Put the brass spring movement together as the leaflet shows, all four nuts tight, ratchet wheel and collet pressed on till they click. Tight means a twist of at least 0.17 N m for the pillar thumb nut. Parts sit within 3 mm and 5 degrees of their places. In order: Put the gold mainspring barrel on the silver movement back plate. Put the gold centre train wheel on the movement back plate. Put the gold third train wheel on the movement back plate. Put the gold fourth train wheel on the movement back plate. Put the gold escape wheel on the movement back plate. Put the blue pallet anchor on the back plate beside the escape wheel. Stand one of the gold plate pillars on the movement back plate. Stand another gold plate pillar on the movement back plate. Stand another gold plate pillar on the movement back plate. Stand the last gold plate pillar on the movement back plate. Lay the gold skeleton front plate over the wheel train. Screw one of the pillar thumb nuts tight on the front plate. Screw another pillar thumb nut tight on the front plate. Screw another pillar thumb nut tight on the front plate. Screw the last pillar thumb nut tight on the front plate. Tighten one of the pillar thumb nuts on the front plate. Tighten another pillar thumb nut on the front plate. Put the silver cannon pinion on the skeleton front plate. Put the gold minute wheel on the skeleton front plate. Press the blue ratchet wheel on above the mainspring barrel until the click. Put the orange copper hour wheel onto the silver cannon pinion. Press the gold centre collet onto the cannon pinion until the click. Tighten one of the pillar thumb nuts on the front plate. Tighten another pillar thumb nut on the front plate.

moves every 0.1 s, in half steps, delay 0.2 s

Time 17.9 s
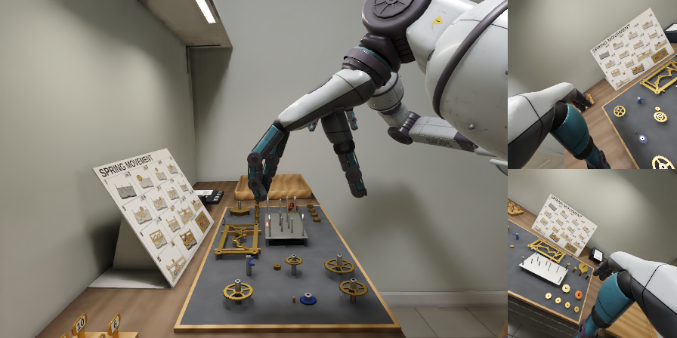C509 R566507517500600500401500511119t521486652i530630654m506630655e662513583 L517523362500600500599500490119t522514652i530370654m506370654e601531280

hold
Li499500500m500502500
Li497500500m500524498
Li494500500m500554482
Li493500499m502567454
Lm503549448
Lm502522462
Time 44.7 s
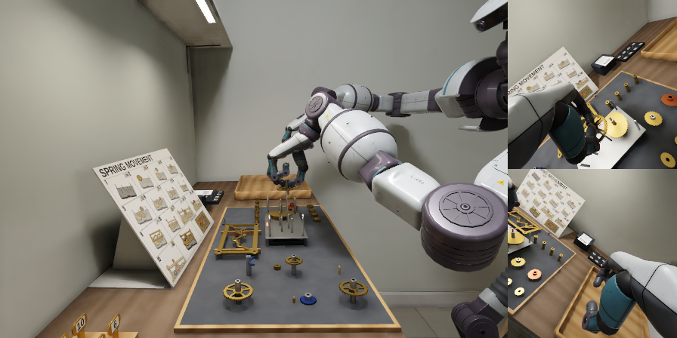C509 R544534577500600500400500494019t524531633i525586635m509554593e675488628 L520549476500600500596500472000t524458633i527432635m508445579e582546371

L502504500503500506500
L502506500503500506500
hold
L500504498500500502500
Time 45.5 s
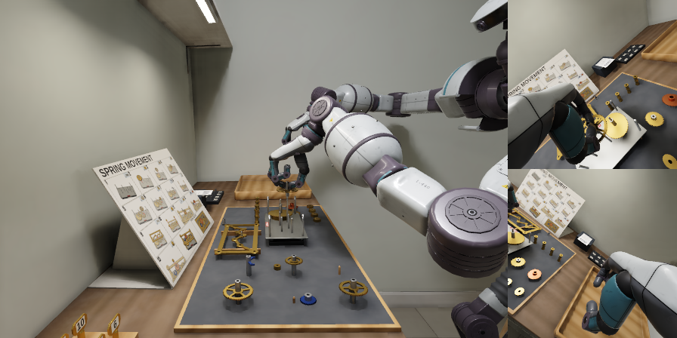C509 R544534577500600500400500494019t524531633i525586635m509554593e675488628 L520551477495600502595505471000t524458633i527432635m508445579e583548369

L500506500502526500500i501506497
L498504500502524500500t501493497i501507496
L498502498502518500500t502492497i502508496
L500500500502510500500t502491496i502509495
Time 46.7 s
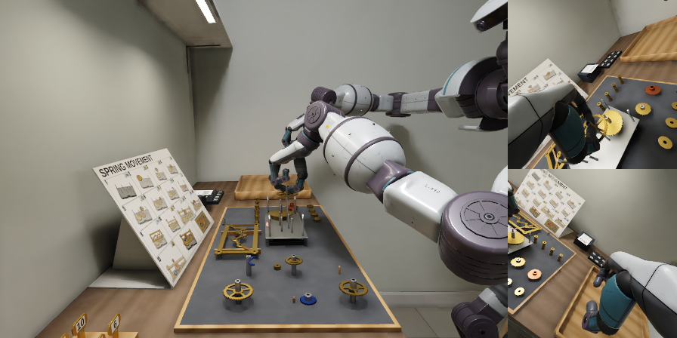C509 R544534577500600500400500494019t524531633i525586635m509554593e675488628 L520555477496600503585505448000t524457633i528432635m508445579e586549364

L502544498
L502544500i501511494
L500542500
L502542500
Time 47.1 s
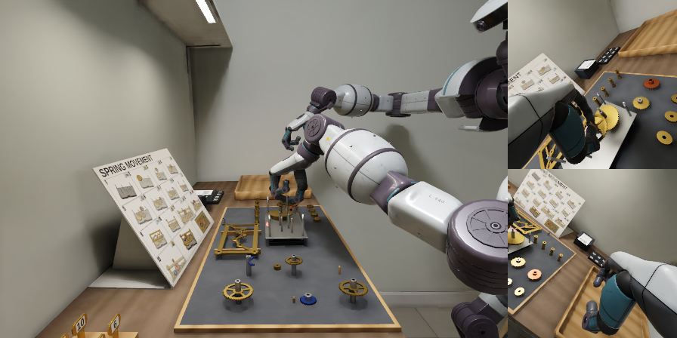C509 R544534577500600500400500494019t524531633i525586635m509554593e675488628 L520564477496600503585505448000t524457633i528432635m508445579e589552362

L502532498
L502522498
L502510500
L502504500
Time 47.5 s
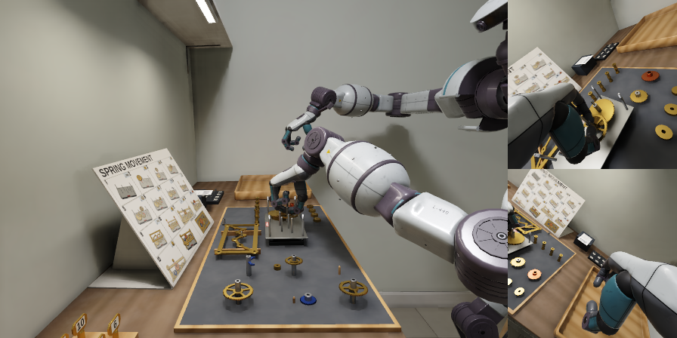C509 R544534577500600500400500494019t524531633i525586635m509554593e675488628 L520571477496600503586505448000t525457633i527432636m508445579e591555362

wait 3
Lt500495498i501506497
L502502500500496500500t500499500i500501500
Lt500501500i500499500
hold
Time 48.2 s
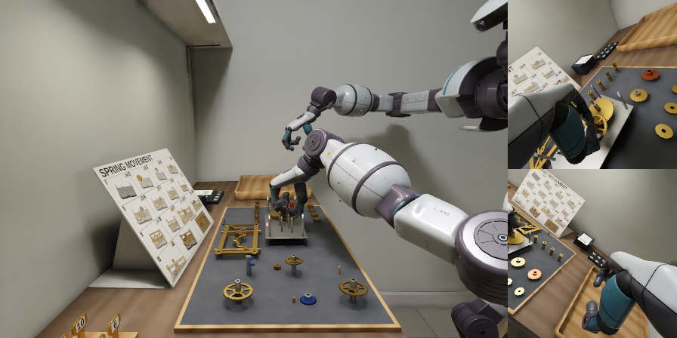C509 R544534577500600500400500494019t524531633i525586635m509554593e675488628 L520571477496600503586505449000t525457633i527432636m508445579e592555362

Lt501501500i500499500
L500500500t500502500
L500486500t500506500i499495499m500500501
L500466500t500509501i499488499m500501506
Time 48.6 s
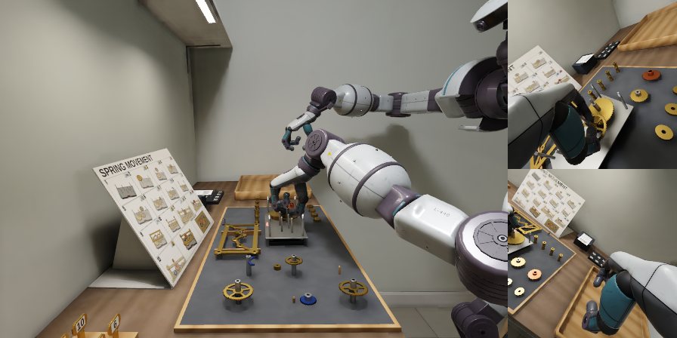C509 R544534577500600500400500494019t524531633i525586635m509554593e675488628 L520572477496600503586505450001t525459633i527430636m508445579e592556362

L500436500t500510501i498485499m500500507e476468501
L497418496t500510501i499488500m500500507
L488420471500498498500t499505500i499494500m500500507
L480440444500496498500m500500506
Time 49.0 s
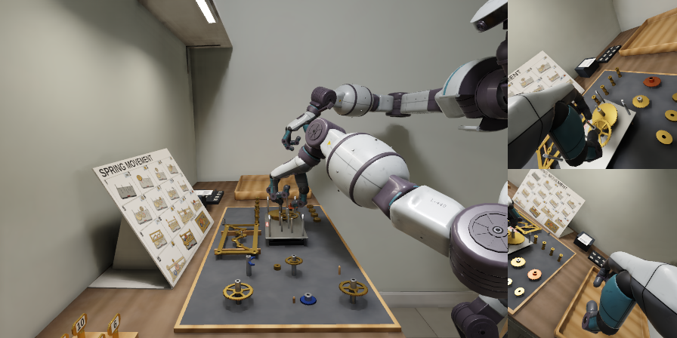C509 R544534577500600500400500494019t524531633i525586635m509554593e675488628 L520559476495600503586506450019t525469634i525415635m508445585e588550363

L470472417498494498500t500499499m500501505
L466500402500494498500m500500503
L463512394500492498500t500499500e531490431
L463514394500492498500e531486433
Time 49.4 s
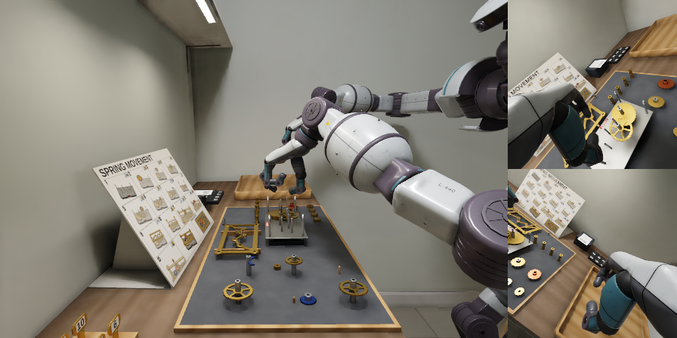C509 R544534577500600500400500494019t524531633i525586635m509554593e675488628 L514552460496600502588504453021t524471633i525413635m508446592e589546353

L463512396500492498500
L463514396498492498500
L463512396498492498500
L463514396500492498500
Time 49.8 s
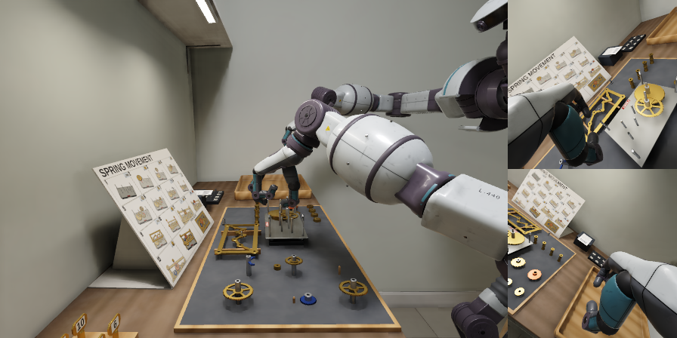C509 R544534577500600500400500494019t524531633i525586635m509554593e675488628 L506555438498600502591503459021t524470633i525413635m508445593e596543340

L463514396500492500500
L463514396498492500500e528482456
L463512396498492498500e524480458
L465512396498492498500e523482464
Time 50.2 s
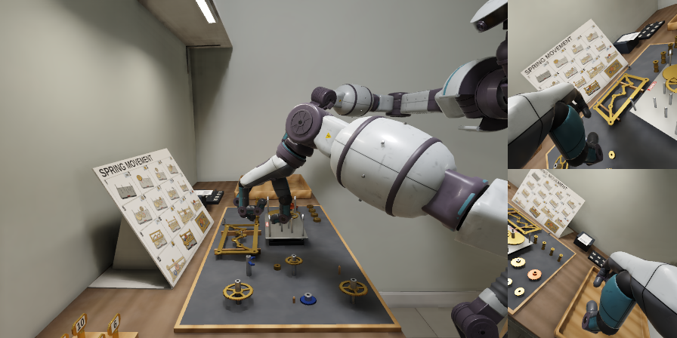C509 R544534577500600500400500494019t524531633i525586635m509554593e675488628 L498558415499600501593502464021t524470633i525413635m508445593e603540330

L463514396500492500500e524486468
L463514398500492500500e520486473
L469532411498492500500
L476544427498494500500
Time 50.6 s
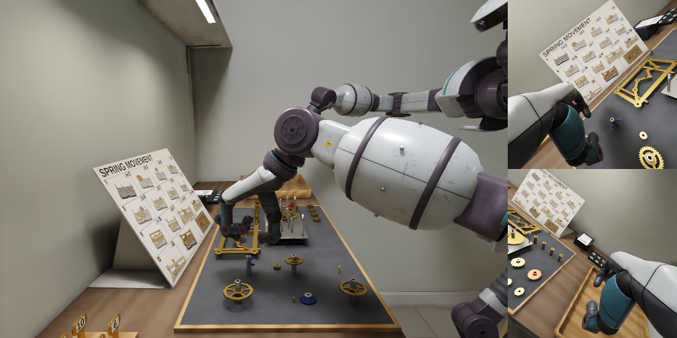C509 R544534577500600500400500494019t524531633i525586635m509554593e675488628 L490561393500600501595500469021t524470633i525413635m508445593e607537323

L486546458
L494536485
L500522500
hold
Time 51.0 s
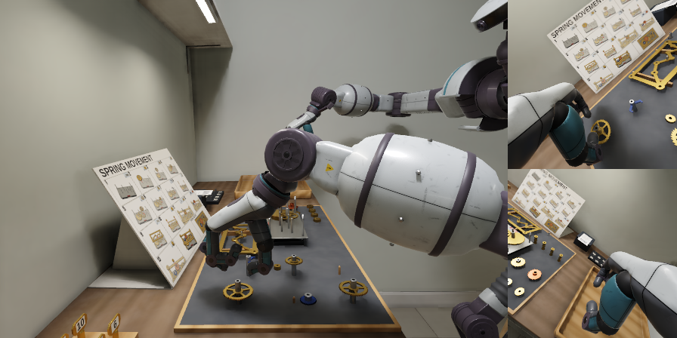C509 R544534577500600500400500494019t524531633i525586635m509554593e675488628 L487570382500600500596500471021t524470633i525413635m508445593e610539321

L500500502
hold
hold
hold
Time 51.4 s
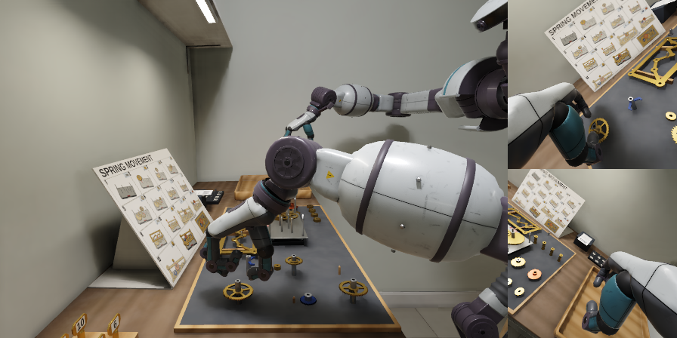C509 R544534577500600500400500494019t524531633i525586635m509554593e675488628 L487571383500600500596500472021t524470633i525413635m508445593e611539321

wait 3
L498504502500498500500t500497500i500503500
L496510503t500495500i500505500
L498518502
L500522500i500505500
L500522500i500505500
